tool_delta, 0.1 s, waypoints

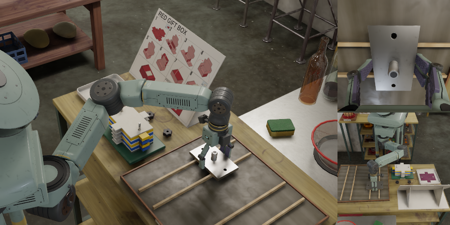R 182 1090 1050, 0 100 0, 81 0 59, 90. Base. Camera 1126, 2 65 76, 100 -3 0

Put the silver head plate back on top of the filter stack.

R500500464500501500480 B500500500
